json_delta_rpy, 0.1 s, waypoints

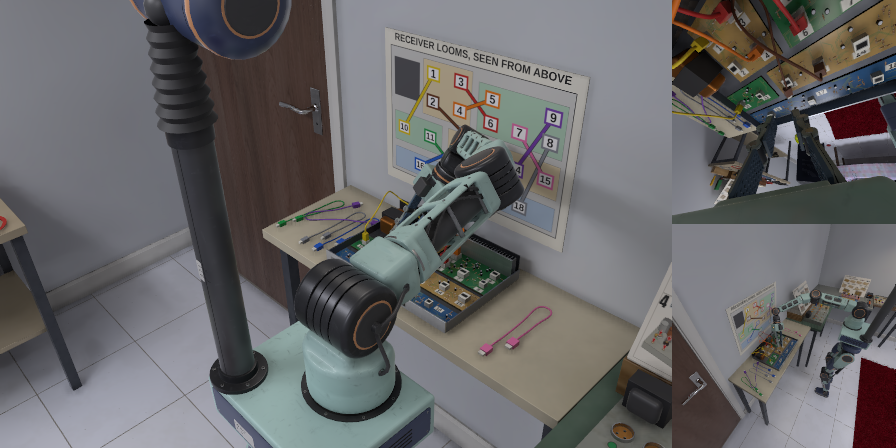R 528 377 116, -37 38 -85, -34 -90 -25, 29. Base. Camera -393 -520 991, 52 65 -55, 75 -66 -6

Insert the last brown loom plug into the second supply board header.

{"arm": {"position": {"x": -0.1, "y": -0.2, "z": 0.1}, "rotation": {"roll": -0.2, "pitch": -0.1, "yaw": 0.2}}, "base": {"forward": 0.0, "left": -0.2, "turn_left": 0.0}}
